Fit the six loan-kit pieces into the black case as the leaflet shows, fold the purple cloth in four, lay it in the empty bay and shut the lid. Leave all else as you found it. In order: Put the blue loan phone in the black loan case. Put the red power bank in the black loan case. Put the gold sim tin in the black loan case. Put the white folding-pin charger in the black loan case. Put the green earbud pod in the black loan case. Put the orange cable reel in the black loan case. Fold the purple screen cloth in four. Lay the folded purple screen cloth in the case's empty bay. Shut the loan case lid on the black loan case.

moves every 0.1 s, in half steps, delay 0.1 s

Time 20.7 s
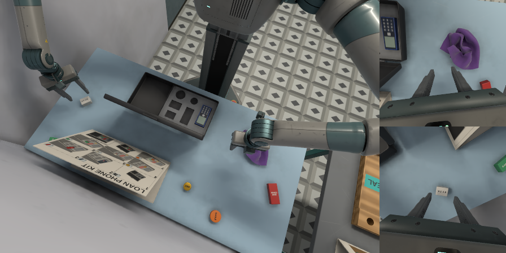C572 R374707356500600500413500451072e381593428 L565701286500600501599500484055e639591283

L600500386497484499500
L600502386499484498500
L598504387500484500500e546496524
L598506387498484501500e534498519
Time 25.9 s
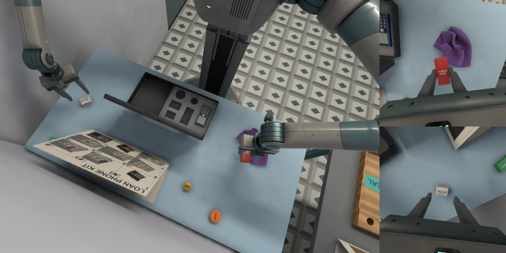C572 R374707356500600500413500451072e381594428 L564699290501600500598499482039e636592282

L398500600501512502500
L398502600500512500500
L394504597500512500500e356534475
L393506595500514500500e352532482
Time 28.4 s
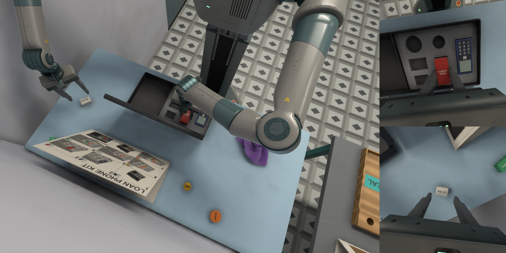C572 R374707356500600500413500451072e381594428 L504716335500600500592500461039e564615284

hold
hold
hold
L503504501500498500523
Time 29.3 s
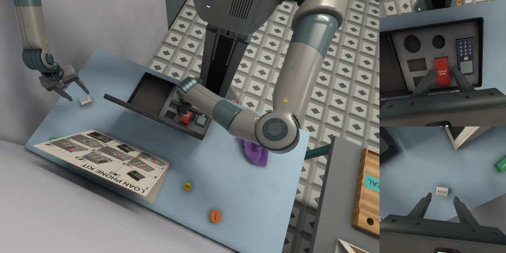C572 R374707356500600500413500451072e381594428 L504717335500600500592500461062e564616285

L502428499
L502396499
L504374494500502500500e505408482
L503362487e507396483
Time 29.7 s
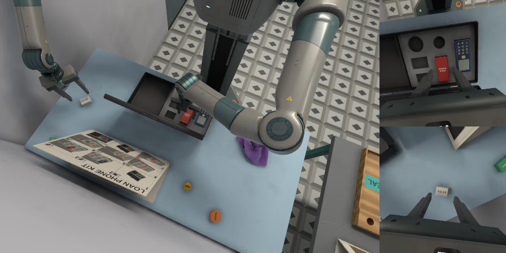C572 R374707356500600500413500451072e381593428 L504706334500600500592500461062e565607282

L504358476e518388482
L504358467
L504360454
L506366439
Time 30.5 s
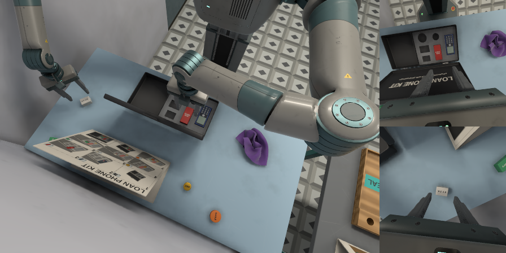C572 R374707356500600500413500451072e381594428 L505664318500600500592500460062e579576278

L504464364e553484494
L501490359
L501516359
L501540363498502501500
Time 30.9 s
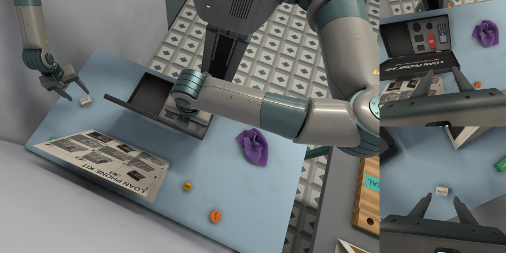C572 R374707356500600500413500451072e381594428 L504659296500600501592500460062e586575277

L502562369
L501578377
L501592386
L500602395
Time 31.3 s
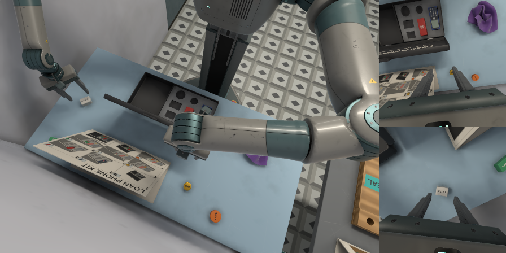C572 R374707356500600500413500451072e381594428 L504668275500600501592500460062e587584276

L499612404e470570503
L499618413
L499626427
L499632440
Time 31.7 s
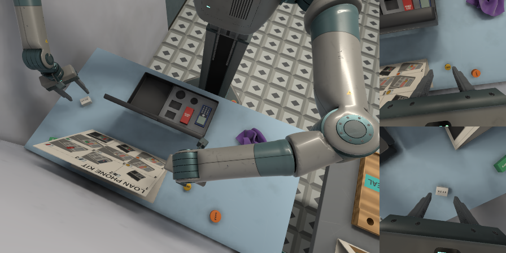C572 R374707356500600500413500451072e381593429 L504686259500600501592500460062e583596277

L501626457
L503606474
L501576488
L501542497
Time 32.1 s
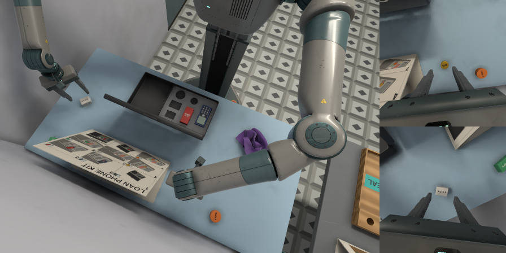C572 R374707356500600500413500451072e381593429 L504705252500600501592500460062e578607279

hold
hold
hold
L505514502
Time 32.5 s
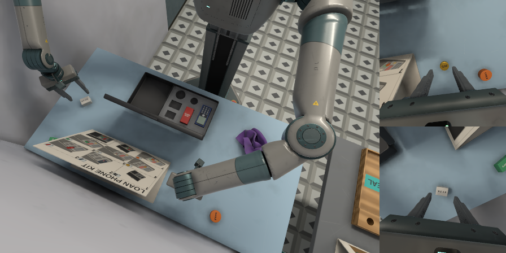C572 R374707356500600500413500451072e381593429 L503708251500600500592500460062e578609279

L510530502
L513548503
L513556503
L510554502
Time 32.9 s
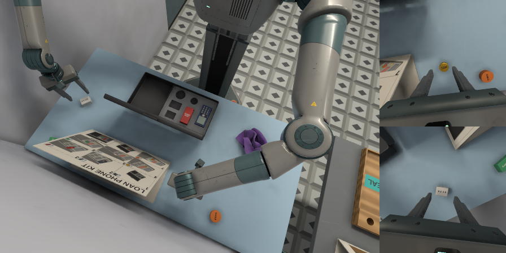C572 R374707356500600500413500451072e381593429 L504714252500600500592500460062e578613280

L507544501
L504528500
hold
hold
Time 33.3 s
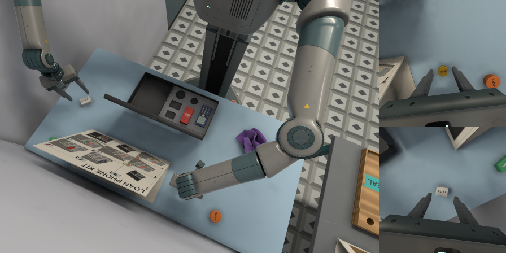C572 R374707356500600500413500451072e381593429 L505721251500600500592500460062e577616281

hold
hold
L504498503500500500460
L504498503500500500460
L504498503500500500460
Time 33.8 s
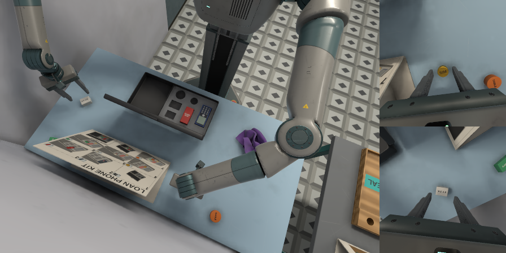C572 R374707356500600500413500451072e381593429 L505721251500600500592500460041e577617281

L503498501500500500466
hold
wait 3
L503474501
L506448504
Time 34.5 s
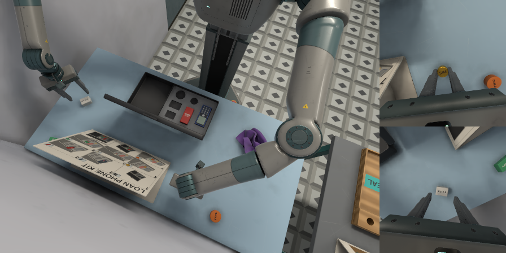C572 R374707356500600500413500451072e381593429 L505721251500600500592500460033e577616281

L525416514500502500500
L548400530500504500500
L573400549500506500500
L590410565
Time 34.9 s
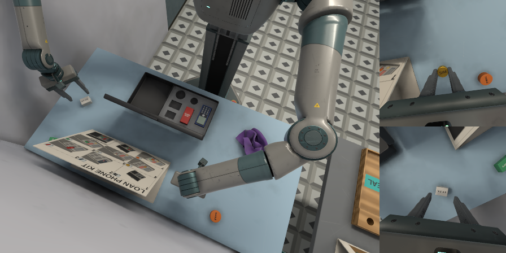C572 R374707356501600500413500451072e381593429 L509709254500600499591500459033e587606277

L596424582502506499500e606440488
L596436595e605446495
L589448608504504498500e591452499
L580456617504504498500
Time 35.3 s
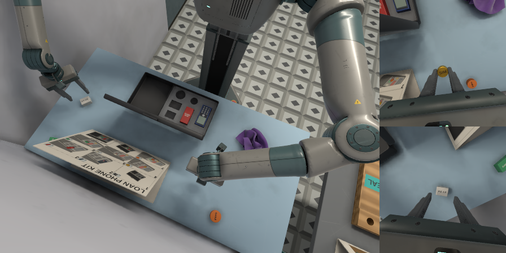C572 R374707356500600500413500451072e381593428 L523696266500600498590500456033e605597276

L569466626
L556474635
L541484642502502499500
L525494646
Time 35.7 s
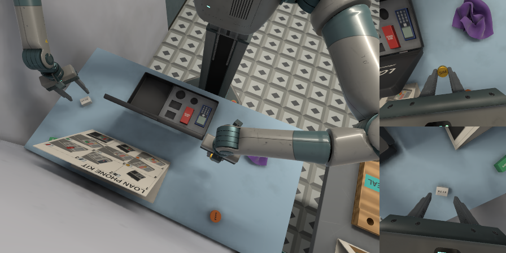C572 R374707356500600500413500451072e381594428 L534691286500600499589500455033e613594276

L510504647
L497510647e446532495
L482516645502498499500e420538495
L472522641e399546499
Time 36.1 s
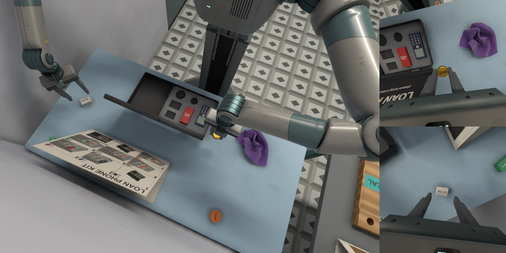C572 R374707356500600500413500451072e381594428 L535692309500600499589499454033e607598276

L459528638503496501500
L453532635
L444536630501496502500
L437540625501496502500
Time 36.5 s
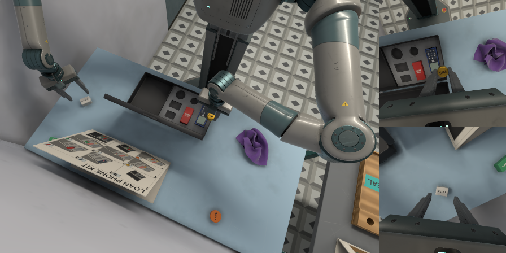C572 R374707356500600500413500451072e381594428 L529696331501600500590499456033e587608278

L432546619501496502500
L432550610500494500500
L442550589
L456544564
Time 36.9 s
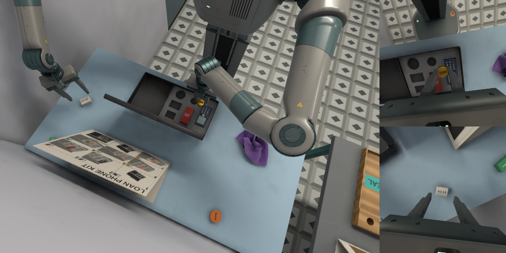C572 R374707356500600500413500451072e381594428 L518704350501600500591499458033e566621285

L476530537501498502500
hold
hold
hold
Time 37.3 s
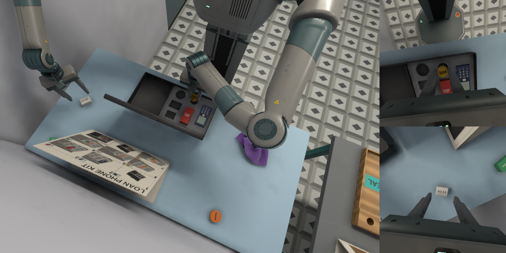C572 R374707356500600500413500451072e381594428 L513709356501600500591499459033e562626289

hold
hold
R506514499 L501512502
R510530497500502500500 L500526500
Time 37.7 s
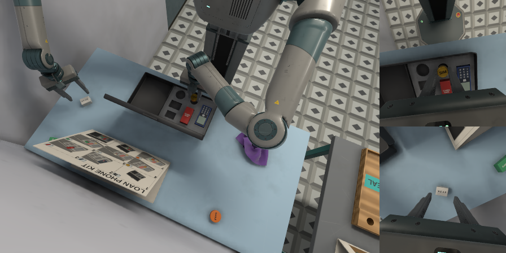C572 R374708356500600500413500451072e381594428 L513709356500600500591500459033e562626289

R513548496 L502536499
R513558496500504500500 L502536499
R512556496 L503532501
R508546498 L503526501
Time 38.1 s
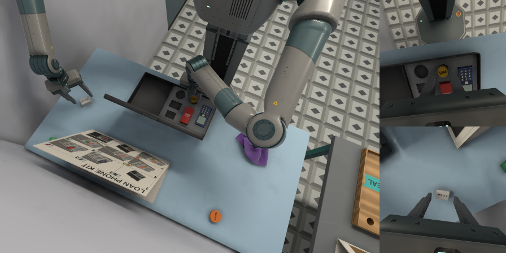C572 R376716355501600500412501453072e381597424 L513715356501600500591500459033e563630290

R504528500 L503516501
L503514501
hold
hold
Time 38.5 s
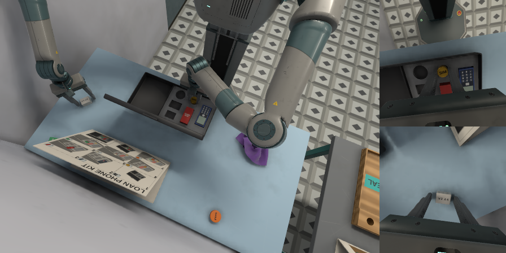C572 R376720355501600500412500453072e382599422 L513717356500600500591500459033e563631290

hold
hold
L501502502499500503500
R503496501501500502460 L501502502499500503513
R503498501501500502460
